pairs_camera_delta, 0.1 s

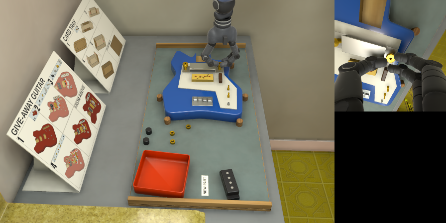R 211 -184 1429, 5 75 66, 99 -13 7, 7, tips 0 -18 159, 15 18 161, -15 4 157. Base. Camera 911, -5 -74 -67

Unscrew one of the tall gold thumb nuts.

position x=+4 y=-1 z=+2 rotation rx=-1.2 ry=-17.8 rz=-16.1 grip=-7 thumb thumb_x=+0 thumb_y=+7 thumb_z=-4 index index_x=+0 index_y=-8 index_z=-3 middle middle_x=+0 middle_y=-1 middle_z=+0 | base forward=+0 left=+0 turn_left=+0.0
